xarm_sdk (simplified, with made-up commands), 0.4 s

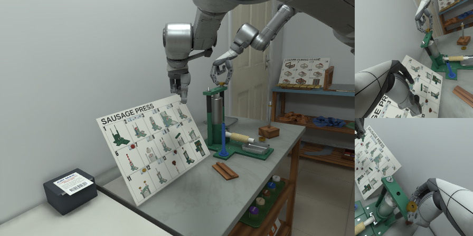R 644 -58 1032, -1 0 -100, 91 41 -1, 23, tips 16 32 133, 26 72 135, 7 71 135, -11 45 61. L 593 301 1023, 0 0 -100, -71 71 0, 19, tips 16 -26 122, 17 -75 124, 7 -47 80, -11 -44 71. Base. Camera 109 899 1202, 63 -72 -30, -77 -64 -7
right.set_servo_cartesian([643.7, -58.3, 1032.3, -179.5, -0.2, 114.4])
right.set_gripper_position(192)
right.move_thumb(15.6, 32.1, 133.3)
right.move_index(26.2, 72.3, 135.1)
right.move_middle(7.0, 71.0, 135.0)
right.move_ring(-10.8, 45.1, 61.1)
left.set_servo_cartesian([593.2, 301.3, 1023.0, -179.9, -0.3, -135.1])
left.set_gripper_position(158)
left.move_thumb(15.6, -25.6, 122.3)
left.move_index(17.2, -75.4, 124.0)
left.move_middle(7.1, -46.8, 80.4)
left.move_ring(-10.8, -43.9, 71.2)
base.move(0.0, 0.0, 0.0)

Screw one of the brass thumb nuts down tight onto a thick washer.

right.set_servo_cartesian([644.5, -57.4, 1032.9, -180.1, 0.1, 64.8])
right.set_gripper_position(69)
right.move_thumb(16.5, 43.6, 130.4)
right.move_index(24.2, 64.3, 133.1)
right.move_middle(7.0, 64.5, 132.9)
right.move_ring(-10.8, 47.1, 60.1)
left.set_servo_cartesian([592.6, 303.2, 1022.7, -179.9, -0.3, -135.1])
left.set_gripper_position(162)
left.move_thumb(15.7, -25.7, 122.3)
left.move_index(17.3, -74.8, 123.9)
left.move_middle(7.1, -46.8, 80.1)
left.move_ring(-10.8, -43.8, 70.7)
base.move(-0.1, 0.0, 0.0)
